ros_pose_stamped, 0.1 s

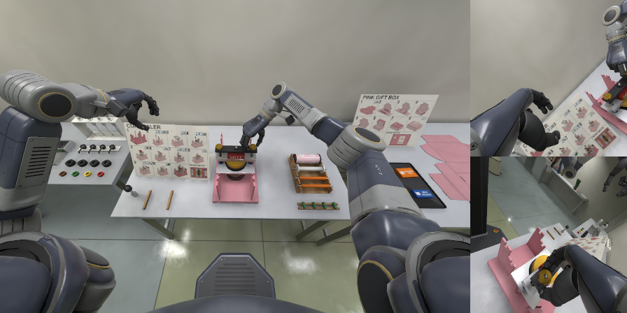R 571 -76 994, -5 -2 -100, -39 92 0, 33, tips 15 23 124, 24 71 125, 6 71 125, -10 40 66, -22 39 60. L 503 271 1193, 25 -7 -97, -93 25 -26, 42, tips 16 -18 124, 24 -75 125, 6 -76 125, -10 -40 66, -21 -39 60. Base. Head 0 52. Camera 110 2 1510, 61 0 -79, 0 -100 0
right_pose: {position: {x: 0.5712, y: -0.0756, z: 0.9936}, orientation: {x: 0.201, y: -0.979, z: 0.003, w: 0.025}}
right_gripper: {position: 0.0333}
right_thumb: {thumb_x: 0.0152, thumb_y: 0.0226, thumb_z: 0.1241}
right_index: {index_x: 0.0240, index_y: 0.0711, index_z: 0.1250}
right_middle: {middle_x: 0.0064, middle_y: 0.0706, middle_z: 0.1254}
right_ring: {ring_x: -0.0103, ring_y: 0.0399, ring_z: 0.0658}
right_little: {little_x: -0.0216, little_y: 0.0389, little_z: 0.0597}
left_pose: {position: {x: 0.5034, y: 0.2709, z: 1.1928}, orientation: {x: -0.605, y: 0.786, z: -0.105, w: 0.078}}
left_gripper: {position: 0.0423}
left_thumb: {thumb_x: 0.0156, thumb_y: -0.0181, thumb_z: 0.1243}
left_index: {index_x: 0.0238, index_y: -0.0754, index_z: 0.1251}
left_middle: {middle_x: 0.0061, middle_y: -0.0755, middle_z: 0.1248}
left_ring: {ring_x: -0.0099, ring_y: -0.0399, ring_z: 0.0661}
left_little: {little_x: -0.0215, little_y: -0.0393, little_z: 0.0596}
base: {forward: 0.0000, left: 0.0000, turn_left: 0.000}
head: {pan: 0.000, tilt: 0.908}

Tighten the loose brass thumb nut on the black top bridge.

right_pose: {position: {x: 0.5710, y: -0.0770, z: 0.9930}, orientation: {x: 0.200, y: -0.979, z: 0.005, w: 0.025}}
right_gripper: {position: 0.0332}
right_thumb: {thumb_x: 0.0151, thumb_y: 0.0228, thumb_z: 0.1241}
right_index: {index_x: 0.0240, index_y: 0.0703, index_z: 0.1250}
right_middle: {middle_x: 0.0064, middle_y: 0.0705, middle_z: 0.1255}
right_ring: {ring_x: -0.0103, ring_y: 0.0400, ring_z: 0.0651}
right_little: {little_x: -0.0214, little_y: 0.0389, little_z: 0.0599}
left_pose: {position: {x: 0.5033, y: 0.2703, z: 1.1930}, orientation: {x: -0.605, y: 0.786, z: -0.104, w: 0.078}}
left_gripper: {position: 0.0424}
left_thumb: {thumb_x: 0.0154, thumb_y: -0.0177, thumb_z: 0.1243}
left_index: {index_x: 0.0237, index_y: -0.0754, index_z: 0.1251}
left_middle: {middle_x: 0.0061, middle_y: -0.0751, middle_z: 0.1247}
left_ring: {ring_x: -0.0099, ring_y: -0.0400, ring_z: 0.0657}
left_little: {little_x: -0.0214, little_y: -0.0391, little_z: 0.0597}
base: {forward: 0.0002, left: -0.0001, turn_left: 0.000}
head: {pan: -0.003, tilt: 0.906}
